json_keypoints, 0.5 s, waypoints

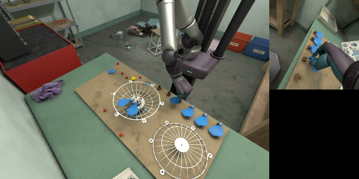R 332 142 82, 1 0 -100, 8 100 0, 4, tips 18 32 124, 16 56 126, 6 46 62, -10 43 56, -22 42 50. Base. Camera 795 262 626, -45 -48 -76, -70 71 -3
{"arm": {"points": [331.0, 141.8, 202.4, 330.8, 129.6, 82.4, 332.6, 153.7, 82.4], "thumb": [18.0, 31.9, 123.9], "index": [16.0, 56.4, 125.6], "middle": [6.3, 45.7, 62.1], "ring": [-10.1, 43.3, 55.7], "little": [-22.1, 42.0, 50.3]}, "base": [0.0, 0.0, 0.000]}

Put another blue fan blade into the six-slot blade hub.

{"arm": {"points": [380.9, 97.4, 291.2, 379.3, 86.6, 171.3, 389.6, 103.8, 171.3], "thumb": [16.2, 39.6, 122.1], "index": [17.2, 48.7, 123.3], "middle": [6.3, 44.7, 64.6], "ring": [-10.0, 42.2, 58.3], "little": [-21.0, 40.9, 52.9]}, "base": [0.0, -0.1, 0.000]}
